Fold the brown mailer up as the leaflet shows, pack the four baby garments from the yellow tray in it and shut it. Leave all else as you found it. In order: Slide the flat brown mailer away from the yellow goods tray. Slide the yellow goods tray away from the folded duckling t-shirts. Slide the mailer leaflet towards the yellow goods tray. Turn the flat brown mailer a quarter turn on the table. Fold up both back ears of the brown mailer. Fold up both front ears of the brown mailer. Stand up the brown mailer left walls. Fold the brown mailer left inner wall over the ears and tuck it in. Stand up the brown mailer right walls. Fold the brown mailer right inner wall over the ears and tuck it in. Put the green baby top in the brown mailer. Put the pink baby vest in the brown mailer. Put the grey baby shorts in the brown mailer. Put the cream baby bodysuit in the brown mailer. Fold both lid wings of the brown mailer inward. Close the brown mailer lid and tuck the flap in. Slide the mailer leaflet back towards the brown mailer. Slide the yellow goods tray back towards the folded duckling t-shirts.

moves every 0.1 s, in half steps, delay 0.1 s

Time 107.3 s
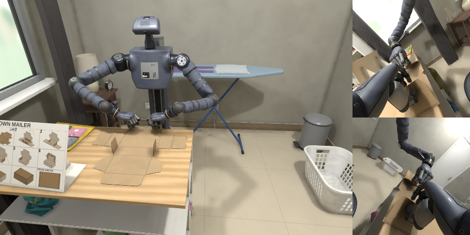C528 R434679557537593495592463487007t517531607i518563608m506543574r490540566l479539560e335621606 L462679553463593506592538487007t518469608i518437608m506456575r490460566l479461559e560654596

R502532500 L498530500t500502500
R500520502 L500520500
R500514502 L502512500500500498500
R494484501501500506500e493472493 L508482497501500492500t500502501
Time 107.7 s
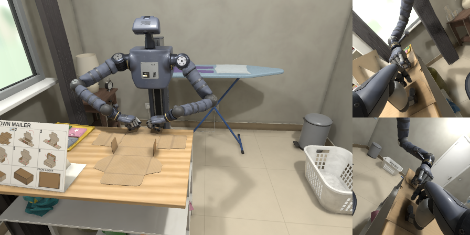C528 R435683557536593494592463487006t517532607i518563608m506543574r490540566l479539560e336623606 L462683554463593505592538487007t517469607i518437608m506456575r490460566l479461559e560655596

R486450501503500514500t501497501e486440488 L515448495499500486500
R474422503503500518500e481424495 L528422495497500482500t500501500
R466422502504500520500t500500499e480430504 L538422499494500479500t500499499
R476444470503500514500t500501499e499454486 L538448509487498476500
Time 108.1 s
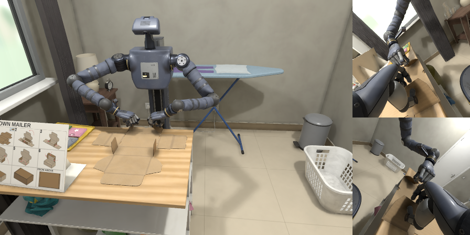C528 R430672557526597496596474487009t518529608i518563607m506543574r490540566l479539560e332608605 L467671552474597503596526487009t517471607i518438608m506456575r490460566l479461559e564647590

R496472434502500510500 L533476516479498475500
R522496419503500514500t500501499 L532490519475498474500
R541514421504500520500 L532492519475498476500t500499500
R550526428502500522500t500501500 L521494513485498484500
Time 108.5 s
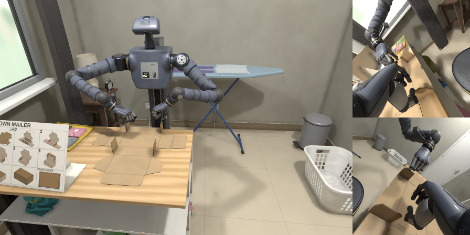C528 R431667544515599498598484486007t518531606i518563607m506543574r490540566l479539560e342605592 L475666555493599487599505486008t517470607i518438608m506456575r490460566l479461559e570641590

R547536436502500522500
R534554453501500518500e567506445
R521566472500500510500e550518464 L498500500
R510546488e524516485
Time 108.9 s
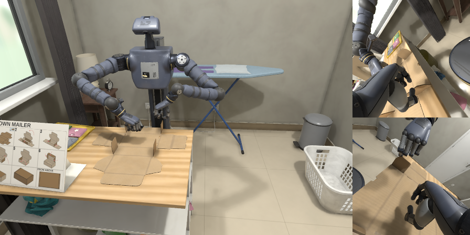C528 R439677532501600500599499486007t518531606i518563607m506543574r490540566l479539560e356607579 L477665556498598483599500487007t517469607i518438608m506456575r490460566l479461559e570640589

R502516498498500500500e506506497
Re498504502
hold
hold
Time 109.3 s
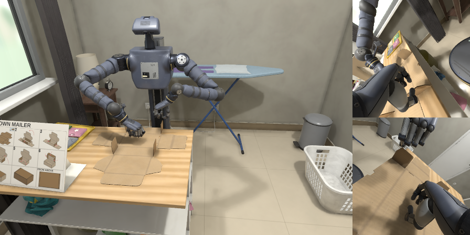C528 R440681531500600500599500487007t518531607i518563607m506543574r490540566l479539560e357608579 L477665556498599483599500487007t517469607i518438608m506456575r490460566l479461559e570640589

hold
hold
R500520500 L504520501
R500538502 L510538500
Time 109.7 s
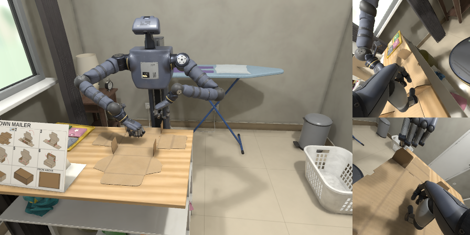C528 R440682531500600500599500486007t518531607i518563607m506543574r490540566l479539560e357609579 L477667556498599483599500487007t517469607i518438608m506456575r490460566l479461559e570640590

R502540502 L508542499
R500530500 L502536500
R498522500i500501501 L500522500
R498522500i500501502
